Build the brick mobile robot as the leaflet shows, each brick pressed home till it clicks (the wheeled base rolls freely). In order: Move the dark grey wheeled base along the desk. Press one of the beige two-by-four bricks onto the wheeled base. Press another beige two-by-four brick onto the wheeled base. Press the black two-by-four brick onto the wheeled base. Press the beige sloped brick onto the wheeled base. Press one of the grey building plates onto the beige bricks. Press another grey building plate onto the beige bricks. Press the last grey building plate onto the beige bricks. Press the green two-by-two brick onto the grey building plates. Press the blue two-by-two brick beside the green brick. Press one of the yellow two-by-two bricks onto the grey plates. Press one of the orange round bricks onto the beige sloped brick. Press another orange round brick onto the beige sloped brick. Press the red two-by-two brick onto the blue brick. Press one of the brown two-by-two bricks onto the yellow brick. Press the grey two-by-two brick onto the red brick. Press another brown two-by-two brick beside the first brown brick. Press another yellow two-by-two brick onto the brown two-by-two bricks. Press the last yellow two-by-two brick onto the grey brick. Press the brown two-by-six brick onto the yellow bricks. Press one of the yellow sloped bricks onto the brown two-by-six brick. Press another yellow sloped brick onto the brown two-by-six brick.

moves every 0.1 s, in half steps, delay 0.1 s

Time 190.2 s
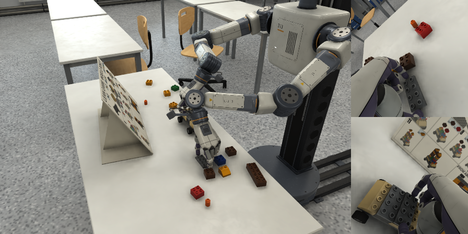C532 R514659514504600497408503460036t516512612i516581610m507545564r490543556l478542551e531612609 L522671450500600500459499591044t515493620i515413621m506456574r490460566l479461559e595624473

R499526502
R499536502
R499542502
R499544502 Li499500500
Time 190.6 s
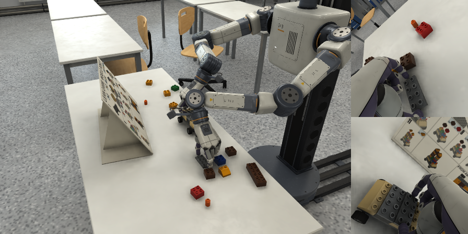C532 R514660514503600496408501460037t516511611i516580609m507545564r490543556l478542551e532613609 L522671450499600500459499591044t515493620i516413621m506456574r490460566l479461559e595624473

R497544503
hold
R496542505t501520498i502482496m500500499
R496540505503500499500t500516499i501485497
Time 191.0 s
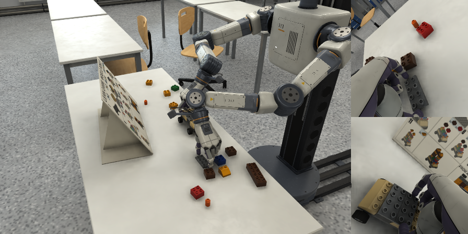C532 R514660513504600496409502460037t516511610i516581609m507545564r490543556l478542551e532614609 L523671450499600500459499591044t515493620i515413621m506456574r490460566l479461559e595624473

Rt500512500i501489498m500500501r500499501l501499501 L494504498
Rt499508501i500493500m499499503r500499502l501499502
R496540505t499507501i500494500m499499504r500498503l501498503
Rm500499504r500499504
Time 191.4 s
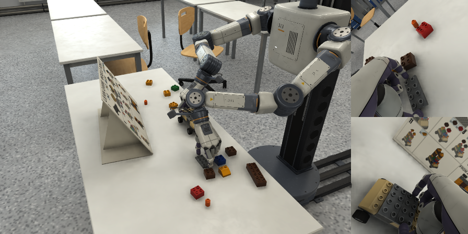C532 R514660513504600496409502459037t516511610i516581608m507545564r490542557l478541552e532614609 L523671450499600500458499591044t515493620i515413621m506456574r490460566l479461559e595624473

hold
Rm500500502l500500502
hold
hold
